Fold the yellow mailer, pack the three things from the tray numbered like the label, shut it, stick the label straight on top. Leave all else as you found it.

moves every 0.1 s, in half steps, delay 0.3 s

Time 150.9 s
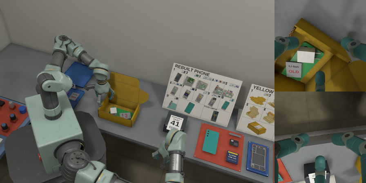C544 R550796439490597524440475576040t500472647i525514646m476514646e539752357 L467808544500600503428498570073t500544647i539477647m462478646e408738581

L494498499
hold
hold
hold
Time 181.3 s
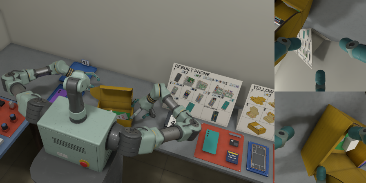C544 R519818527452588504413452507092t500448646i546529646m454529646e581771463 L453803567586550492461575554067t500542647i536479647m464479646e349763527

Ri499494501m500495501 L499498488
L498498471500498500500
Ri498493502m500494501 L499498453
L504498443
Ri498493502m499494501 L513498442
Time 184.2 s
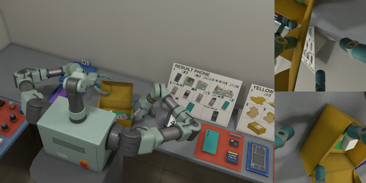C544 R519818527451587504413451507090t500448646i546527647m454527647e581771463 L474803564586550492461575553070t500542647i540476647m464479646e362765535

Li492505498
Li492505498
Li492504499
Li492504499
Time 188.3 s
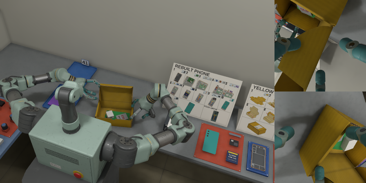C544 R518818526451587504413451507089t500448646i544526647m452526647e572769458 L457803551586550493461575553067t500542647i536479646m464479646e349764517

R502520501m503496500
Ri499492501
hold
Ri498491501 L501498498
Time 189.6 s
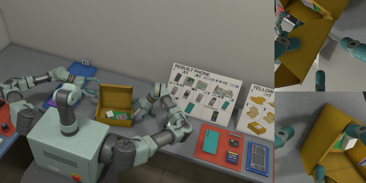C544 R519818527450587503414450507089t500448646i547524647m455525647e569768458 L457800553589545491464581547069t500543647i537479646m463479646e350766515

Ri496496499m499499500 L502448516450486460500t500502500i502499500
Ri496497499m499500500 L510454513452486461500
Ri496498499 L527462508463490470500
Ri496498499 L547472503476494480500
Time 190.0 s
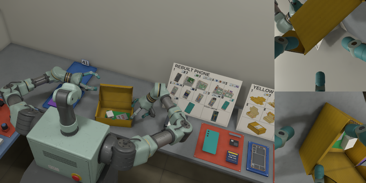C544 R518818527450587504414450507088t500448646i546523647m455524647e569768458 L457790557598518490484598514076t500546647i540477646m460477646e350772513

Ri497499500m499500500 L569482498489496491500
Rm499501499 L578490491497498497500t500497500i498501500m503501500
Ri498500500 L562496479508504501500t500496500i495503500m505503500
Ri498500500 L533500471518508504500t500497500i497502500m503501500
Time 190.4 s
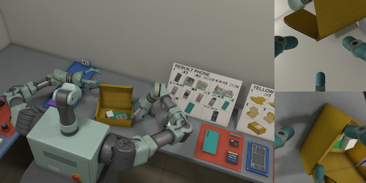C544 R518818527451587504413451507087t500448646i545523646m455525647e569768458 L461783559600499493500600493077t500547647i541477646m459477646e353778512

L508502462528514506500t500496499i495503499m505503499
Ri499500500m499500500 L499502458538518508500t500490498i488507498m512507498
L500502456549522513500t500498500i498501500m502501500
L501504454559524515500t500494499i493505499m507504499
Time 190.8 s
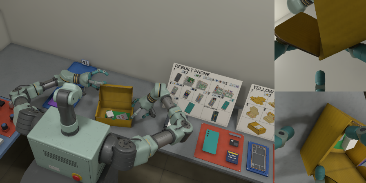C544 R519818527451587503413451507088t500448646i545525646m454526646e569768458 L471783556600500491500600498070t500543647i537479646m463478646e359779514

L502506452564522518500t500501501i503499501m497498501
Ri500500501m499501501 L501508450567522521500t500499501i502501501m499500501
L501512448567518521500
Ri501500501 L501516448569516522500t500498501i501503501m501501501
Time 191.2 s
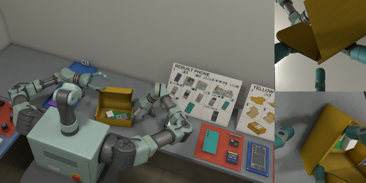C544 R519818527451587504413451507089t500448646i544526646m454526646e569768458 L471784549597511480494596526054t500536645i529481645m470483645e358776516

L502522446570512520500t500495499i495507499m507504499
L502528446571510518500t500488496i487512495m515509495
Ri501500499m498499500 L500532447571506517500t500482494i481515491m522512491
L500536447570504514500t500486495i486513493m516509493
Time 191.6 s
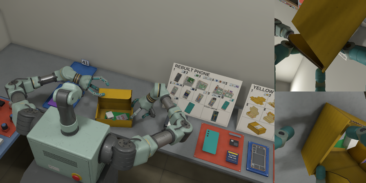C544 R519818527451587504413451507089t500448646i545526647m455527647e569768458 L471786542594528479489581558056t500536647i529479646m468482647e356769517

Rm497497500 L498540451566502510500t500489498i491511496m509506497
L497550448559502505500t500492499i501507501m501502501
Rm496497500 L497562444555502500500t500492498i509505504m497500502e485552474
L496574439554502498500t500492498i517504506m494498502e488594458
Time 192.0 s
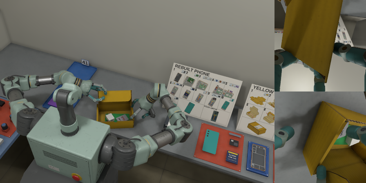C544 R518818527451587504413451506089t500448646i546526646m456528647e569768457 L471790535589545494485542589026t500529644i509486640m487490641e351762517

L498586440554502498500t500491498i514500506m497498501e489622442
Rm496499500 L502580446555502494500t500494499i504503502m496497502e492630431
L501562454548500495500t500501499i501502501m499500501e495616428
L502546461524498500500t500501500i498501500m504503499e502588446
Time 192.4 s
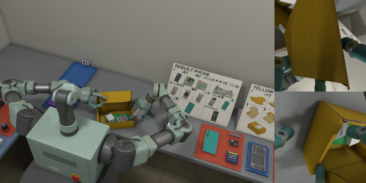C544 R518818527452588504413452506089t500448646i546526646m456527647e569768458 L469798528589545509485509599036t500540647i509484641m483490643e348765514

L501524474500496504500t500501500i499498499m504503498e509552471
L502510481483494508500t500499500i500496499m501502498
R502494496500500504500t500501500i499500500m499500500 L504506482475494511500t500499500m499500499
R506480492501502513500t500505500i494497500m506498500 L505506480472492514500t500499500i503497500m497499500
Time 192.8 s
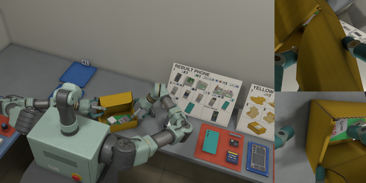C544 R519818527451587504413451507091t500448646i546526646m452527647e569768457 L470807522590539520485484598042t500545648i510485642m480487645e347784503

R518464484502502521500t500510499i488493499m513495499 L506506481471492520500t500501499i518495503m485492502
R540450474t500513499i483491498m518492498 L509510480469490526500i521496505m482490503
R557446466503504512500t500499500i501501500m501500500 L511512481468488532500t500499499i520497504m480489502
R565448463506512511500t500495501 L514514484464488536500t500497499i512499502m491495501e566476558
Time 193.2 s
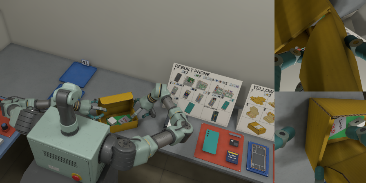C544 R519817527448585504415448507085t500451646i543525646m454525647e570768457 L470808520586547519482494598049t500550648i512481642m478487644e349787503

R564454461512522518500t500497501i506503501m496502501 L512516488462488542500t500497499i500505500m503502500
R560460459514530524500 L510520491463490545500t500491499i492509498m515509498
R559464456516534527500t500501500 L509516491469492541500t500481498i482512494m524514494
R557466455516534529500t500506499i492495499m508496499 L506502492479494528500t500470495i474516488m529517489
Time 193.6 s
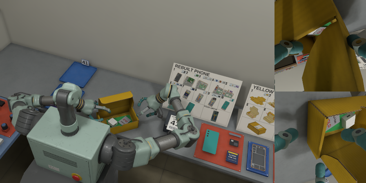C544 R528808522441580509420441509076t500453646i539523646m460523646e576766449 L471810518576564514475508597075t500553646i530479646m460477646e356785509

R556470453516536529500t500505500i496498500m504498500 L503486493485498515500t500468494m521514492
R551472449516536529500t500501500i499500500m501499500 L503472499490502507500t500473494i485509493m512509496
R548474447516536527500t500507499i492495499m509495499 L505460509497506507500t500485497i495506500m496500506
R543478447518534528500t500504500i497498500m503498500 L507456518501512513500t500494499i501506502m487494508
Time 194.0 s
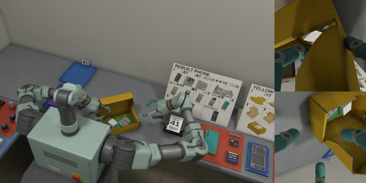C544 R538802515433569528433428518068t500458646i536521646m464521646e583768432 L472811517560580508468515593031t500541645i510494638m485491639e368779519

R542480446518534528500t500506499i492496499m508496499 L508460526503518523500t500499500i501503501m492495505
R540484445518534528500t500499501i501501501m499500501 L511464534503522528500t500501500i498499498m504501496
R539484443516534527500t500503501i497499501m503498501 L512468536504522530500t500499500i495499497m511506493
R539486443516534529500t500503501i498499501 L512468536504522530500t500500501i500498500m505502497
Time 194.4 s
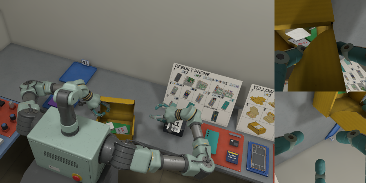C544 R545798508431556545447418522057t500463646i531518646m469518646e587770411 L473807518556582505470516594023t500531644i510494641m485493643e372774523

R537486442516534527500t500505500i496498500m504498500 L512468536504522530500t500499501i506499505m495496505
R536486444515532526500i499499500m501499500 L511470534505520528500t500492498i499504501m500499502
R533488447514530524500t500506498i493495497m508495497e492460424 L510472531506518527500t500485495i487510493m510505496
R528490451514528524500t500505500i496497500m504498500e490468439 L509476528505516524500t500481493i477514484m519510488
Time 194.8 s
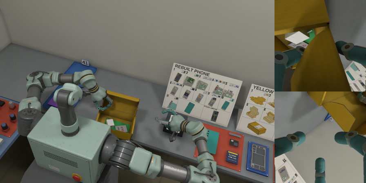C544 R553795499435538566469408522050t500466647i528517647m472516647e587767392 L475801525540592499481509598023t500533645i510492641m489495639e381762529

R526492457513526521500e486484443 L507476527504516521500t500484494i481513487m514508492
R524490456513526521500t500503499i496498499m504498499e474516440 L507478527504516521500t500483494i484512490m511506495
R528488451512528523500t500501500i500500501m501500500e460544432 L507478527502518525500m509502496
R531486446514530524500t500503499i496498499m504498499e447560422 L510476531505520528500t500483493i485515489m508500498
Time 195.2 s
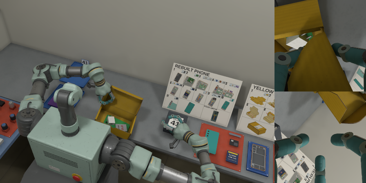C544 R559793491444523579485403518038t500472646i524513646m477513646e586760378 L477797530526597499491504599009t500526644i506495640m496500637e391751532

R527488455512524518500t500510497i488493495m512493495e455550438 L512472532503520532500t500482493i485517488
R517492472t500500501i500500501m499500501 L513472534506520531500t500483493i487517489m502498501
Rt500504499i494497498m506496498 L508478526502516525500t500486494i490516492m499497503
Rt500497502i505503503m494503503 Lt500490495i496513495m494494506
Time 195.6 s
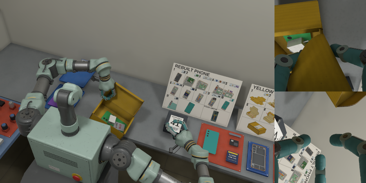C544 R565791484455511589500401512032t500475645i521512646m480512645e580764366 L479794536513599499501501600010t500523644i502493640m505506632e399743533

R496496500500500500500 L498494505t500495498i501510499m490491509
R495496498m495503502 Lt500496498i502510499m489491509
Lt500489495i493515492m498496503
Lt500492497i495513494m498495503
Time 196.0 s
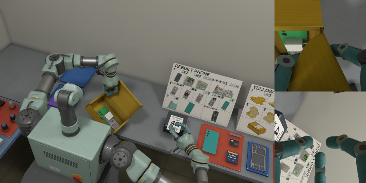C544 R567791482458508591503401510025t500478645i518510645m483510645e576768361 L480791540501600500509500600008t500522645i501494641m505506633e409734533

Lt500491498i494512496m500496504
L496498498t500494499i497510498m496493506
R499496497t500499500 L495498498t500496499i498509499m495493506
Lt500497499i499507499m494492505
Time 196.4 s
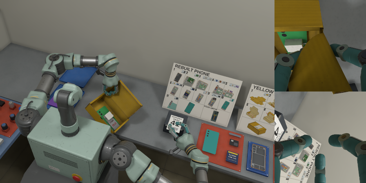C544 R566791481458508591503401510031t500477646i520512647m479512646e576768361 L480791540501600500509500600007t500523645i505494643m500504637e409734533

Lt500497499i498505498m495494503
Lt500498499i498503498m497496502
Li498502499m497497502
Li499502500
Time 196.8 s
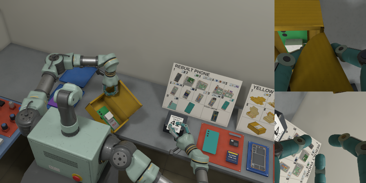C544 R567791481458508591503401510032t500476646i520512647m479512646e576768361 L480791540500600500509500600011t500524647i508495646m494498643e409734533

Lt500498499i500501500
Lm499499501
R496496498 L495498498t500498500
L492500499500500500500
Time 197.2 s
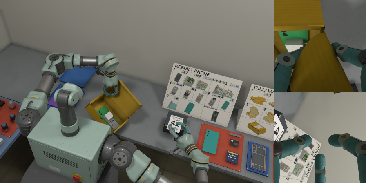C544 R567791481458508591503401510032t500476646i520512647m479512646e576768361 L480791540500600500509500600015t500525647i508494646m491495645e409734533

R494496499 L488502501497500497500i500502500m499500500
L482506505497500492500
L477510507494500489500
L474514508495500487500
L473516507493500486500
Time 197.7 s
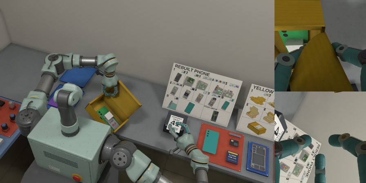C544 R566791481458508591504401510032t500476646i520512647m479512646e576768361 L479791540501600499509501600016t500526647i509494646m490494646e408734533

L472516509494500484500i499501499
L472518509492500483500
L470520508492500483500
L472520509492500483500
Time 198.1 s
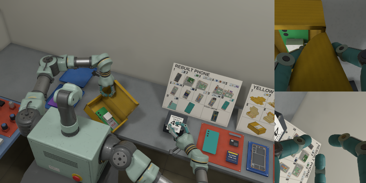C544 R566791482458508591503401510032t500476646i520512647m479512646e576768361 L475794542510599496509503600017t500526647i509494647m489494646e401738533

L473522507492500483500
L473522507492500483500
L473524507492500483500
L473522507492500483500
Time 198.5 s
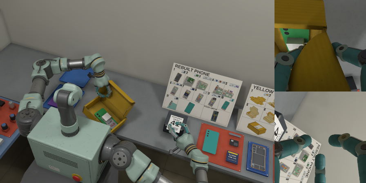C544 R566791482458508591503401510032t500476646i520512647m479512646e576768361 L471798543520598492510506599017t500526647i510494647m489494646e392745533

L475524506492500483500
L477522507492500483500
L478522505494498484500
L480520506495500487500
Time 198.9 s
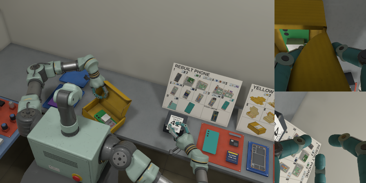C544 R566791482458508591503401510032t500476646i520512647m479512646e576768361 L468801545528595488511509599017t500526647i510494647m489494646e384751531

L480518504495500487500
L485516504496500489500
L486514502496500489500
L488512501497500492500
